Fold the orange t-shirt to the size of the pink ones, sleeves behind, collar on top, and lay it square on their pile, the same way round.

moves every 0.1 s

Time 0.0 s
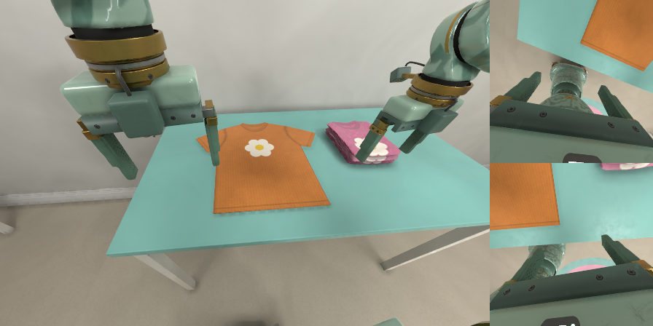C545 R577562318500600501597500524110e629525270 L473545290500600500597500523110e408489259 E487545

hold
R500499499 L500499499 B500498502
B500492506
B501484513
B502475520
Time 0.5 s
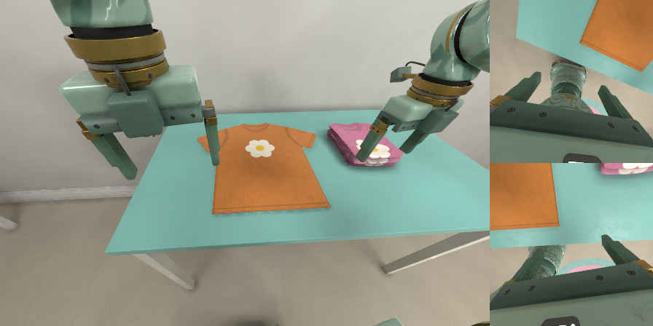C545 R577562318500600501597500524110e628525269 L473545290501600500597499523110e407489259 E487545

B503467526
B503461531
B504455537
L501500500 B504450541
R500500500 B505445544
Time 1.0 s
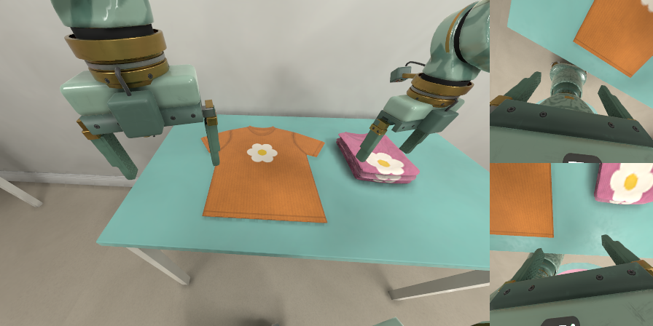C545 R577562318500600501597500524110e627525267 L473545290501600500597499523110e406489260 E487545

B505442547
B505440548
B506439548
B506440548
B505442547
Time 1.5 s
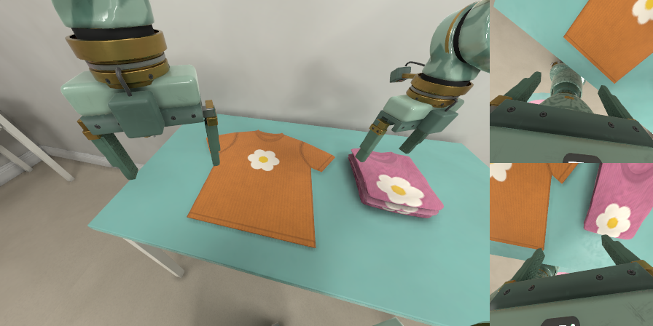C545 R577562318500600500597500524110e627525267 L473545290500600500597500523110e406489259 E487545

B505445545
B505448541
B504453538
B503459533
B502465528
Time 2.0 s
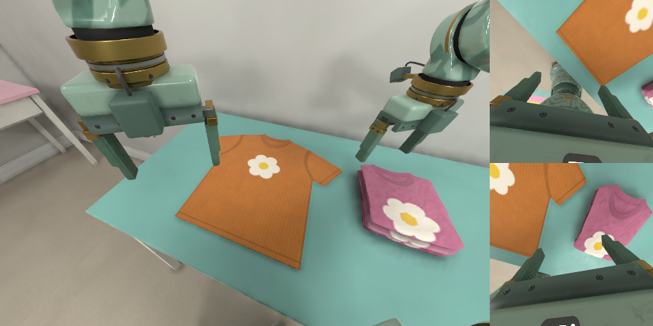C545 R577562318500600500597500524110e628525268 L473545290500600500597500523110e406489259 E487545

B502472522
B501481516
B501489509
hold
hold
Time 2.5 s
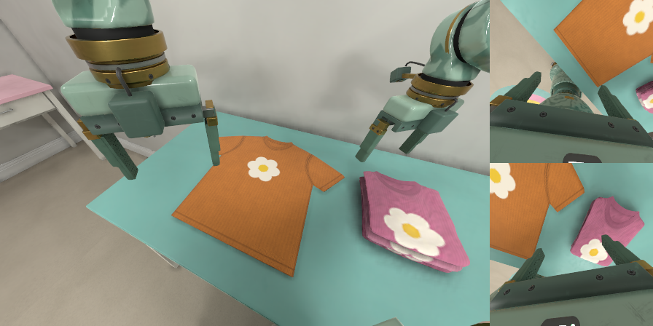C545 R577562318500600500597500524110e629525270 L473545290500600500597500523110e408489259 E487545

hold
hold
hold
E494501
E474503
E443507
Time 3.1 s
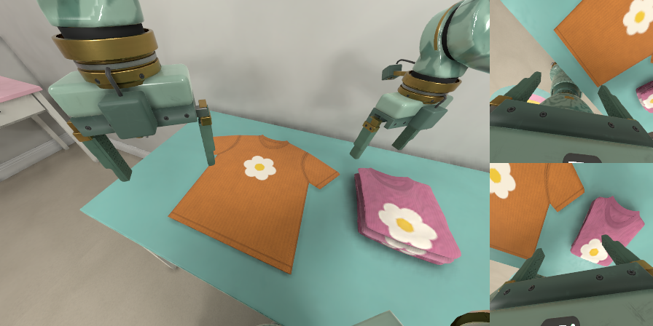C545 R572562322500600501596500529110e626525277 L470545289500600500596500528110e406489254 E484545

E415511
E404513
E415511
E444507
hold
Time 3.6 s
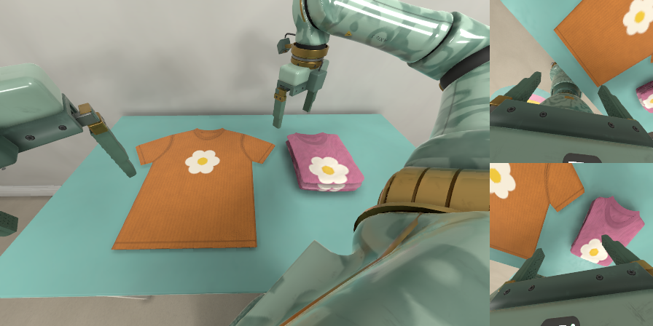C549 R528561344499600500576500565110e596524325 L448544273500600500577500564110e404487215 E460548

hold
hold
hold
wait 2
R493500507501503501493 L508502501499505499493
R485500515503507502483 L515505503498509499484
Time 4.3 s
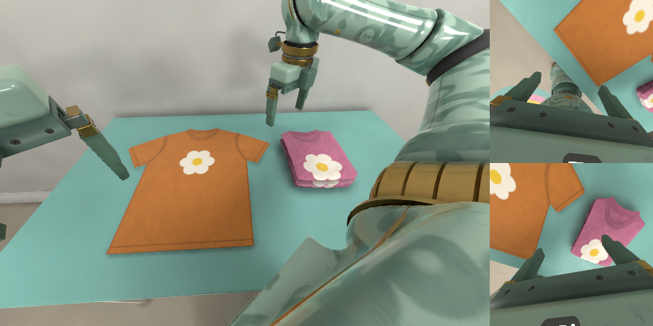C549 R524561346499600501576500565109e593523327 L448544272501600500577499564103e404488214 E459549

R480502521504510503500e486496509 L519509506497512498500
R478503524505511503489e484497510 L522511506497514498489
R476506525505511503500e483493509 L524513506497515498500
R474507526506512503489 L525516506497516498490
R473510527506513503500 L526520506496516498500
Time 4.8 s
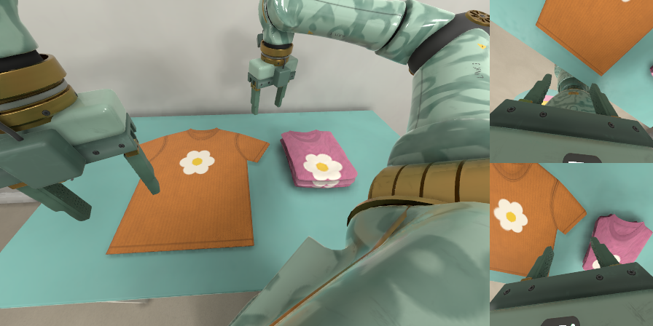C549 R512563358495599509587500549071e583519332 L460551275503600493591500542073e408492226 E459549

R473512528506513503491 L525523506496516498491
R472515528507513503500 L525526506497515499500
R472517527507512503494 L524529506497514499493
R472520525507512503500 L522532505497513499500
R474521524506511502496 L520533504498511499496
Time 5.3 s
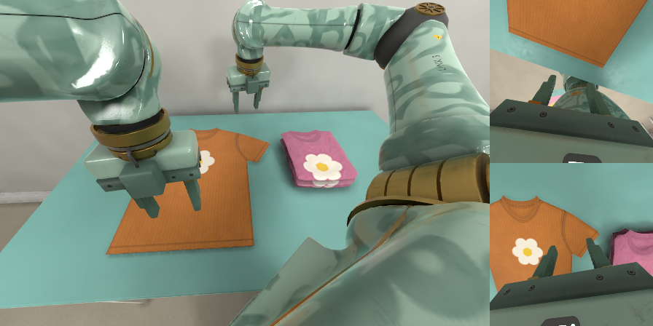C549 R497571372494598521596500528056e569518338 L472565279502599485599500516057e415502241 E459549

R475523522506510502500 L518535503498508500500
R477524519505509502500 L515536502499506500500
R479525517505507501500 L512535502500504500500
R480526514505506501500 L510535501500502500500
R483530511504505501500 L508535500500501500500
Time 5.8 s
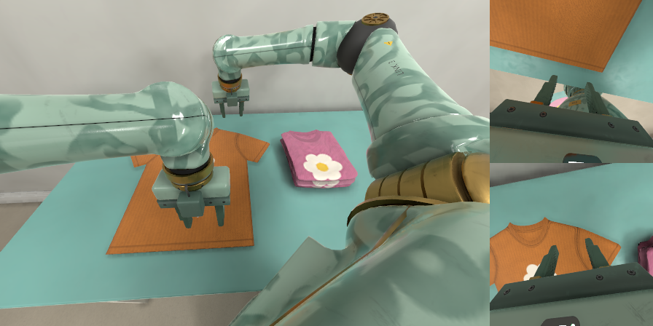C549 R485584382496596529599500513052e555522341 L480584280501598483600500506053e421515250 E459549

R486533510503505501500 L507536500e502528509
R487536509503504500500 L505536500
R489535507503503500500 L503534500
R491532504502502500500 L503532499
R493526503502502501500 L502527499
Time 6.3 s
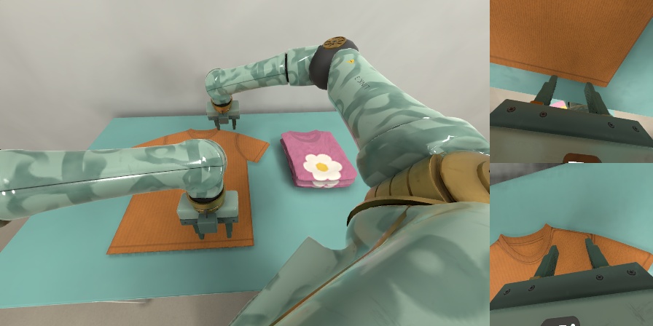C549 R478601387498594533600500507052e544531343 L482602280501598482600500505053e423528254 E459549

R496515502 L501515499
hold
R501500499
hold
hold
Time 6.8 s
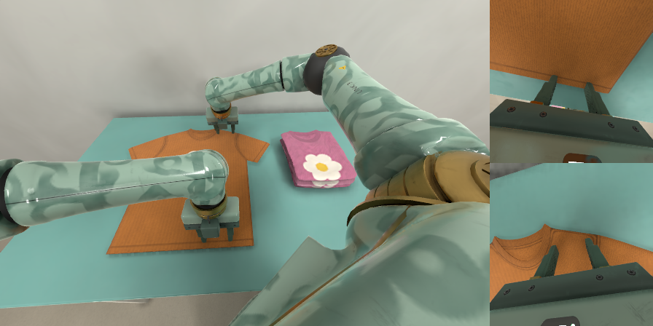C549 R477607387498594535600500505052e542533343 L483607280501599483600500505053e423531255 E459549

hold
hold
R500498500e498496500
hold
hold
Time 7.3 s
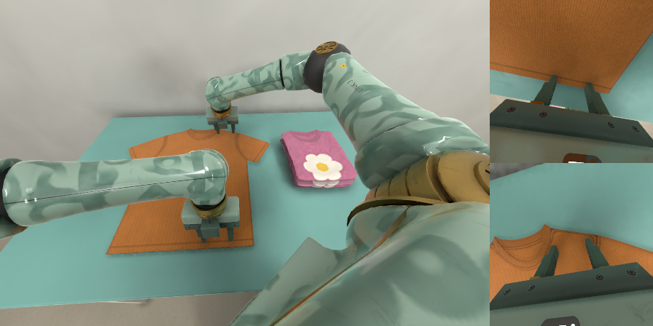C549 R477606387498594534600500505052e542532343 L483607280501599483600500505053e423531255 E459549

hold
R501499499
R501501499 L500501500
R500503499 L500503500
R500506499 L500506499
R500508499 L500508499
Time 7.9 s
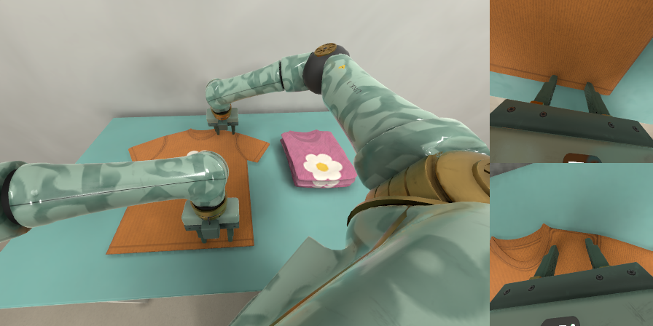C549 R477608387498594535600500505052e542532343 L483609280501599483600500505053e423532255 E459549

R501509498 L500508500
R501508498 L501507500
R501507498 L501505500
L500503500500500500497
hold
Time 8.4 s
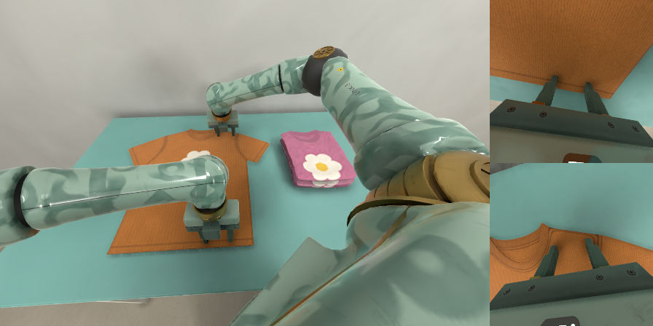C549 R477610388497593535600501505052e542534343 L483611281501599483600500506050e423534256 E459549

hold
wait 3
L499503500500500500503
hold
R501506499498500499495 L500503500499500501495
R501504499 L500502500
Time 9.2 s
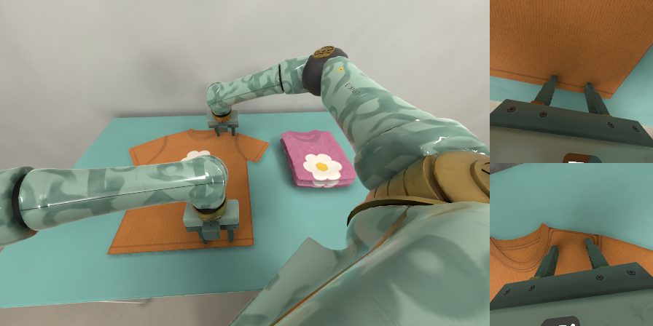C549 R477610387497593535600501505051e542534343 L483611281502599483600499506052e423534256 E459549

R501502499499500499494 L499502500500501501493
hold
L499502499500500500500
hold
R501502499500499499492 L499502499500500501493
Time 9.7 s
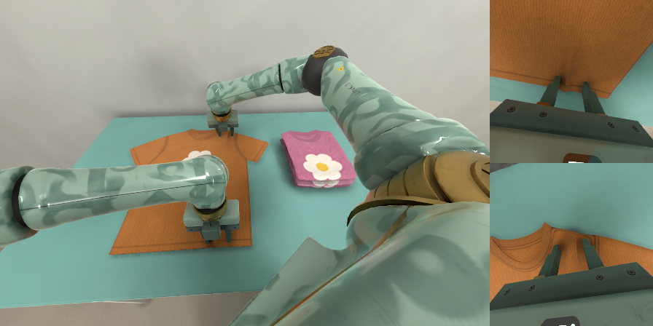C549 R477610387498594534600501505042e542533343 L483611280502599483600499505041e423534255 E459549

hold
R501502500
L499502500499500500500
R501502500500500500493 L500502500499500500492
hold
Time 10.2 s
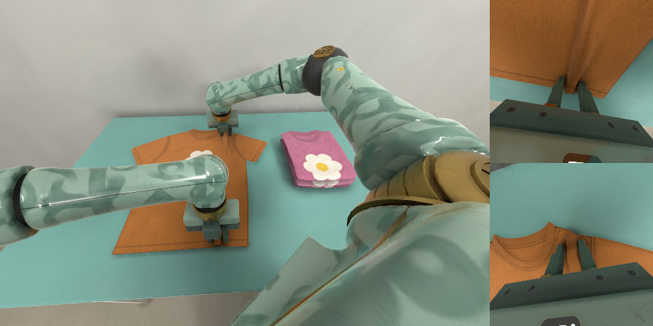C549 R477610387498594535600500506027e542533343 L483611281501599483600500506027e423534255 E459549

L500502499
hold
R501502500499500499493 L500502499500500500493
hold
hold
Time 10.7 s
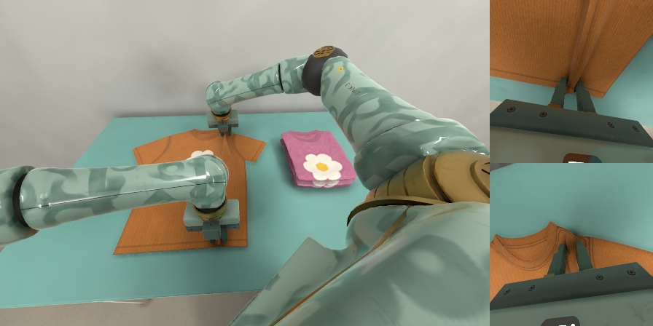C549 R477610387498594534600500506020e542534343 L483611281501599483600500506020e423534255 E459549

hold
R501502500500500500492 L499502499500500500493
hold
hold
hold
R500502500500501500495 L500502499499500501495
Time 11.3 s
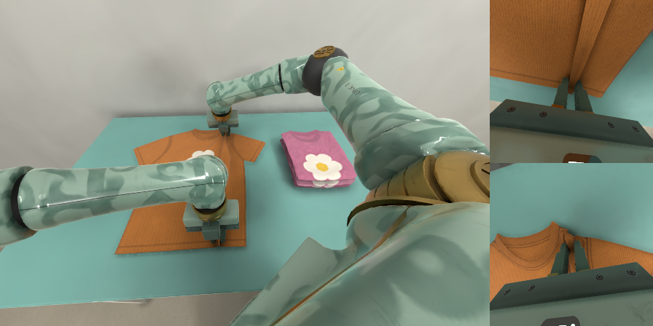C549 R477610387498594534600500506013e542534343 L483611281502599483600499506013e422534255 E459549

hold
hold
L500502499500501500500
hold
hold
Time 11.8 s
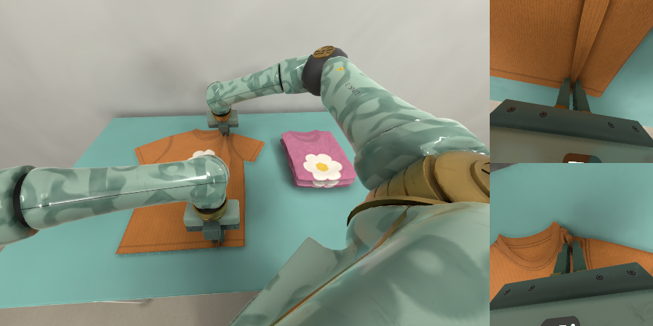C549 R477610387498594534600500505007e542534343 L483611281501599483600500505007e423534255 E459549

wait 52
R498497500 L497496499
R495491499 L495491499
R493486499500499500495 L493486499500500500495
R492482499 L493483499
R491481500501500500500 L492481499
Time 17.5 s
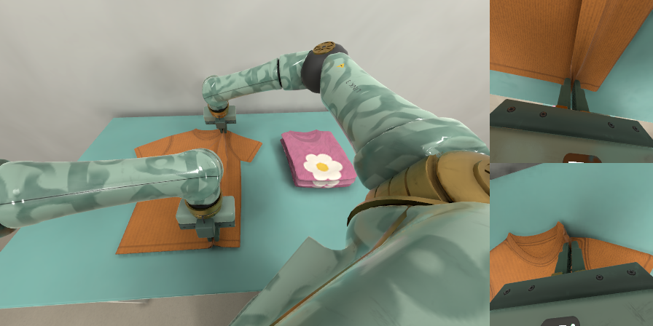C549 R475604387498594534600500506004e540531343 L480606280501599483600500505005e421530254 E459549

R489480500 L490481498
R488479500 L488479498
R486477499 L488478499
R486477499501500500500 L487478499
R486477499 L486478498
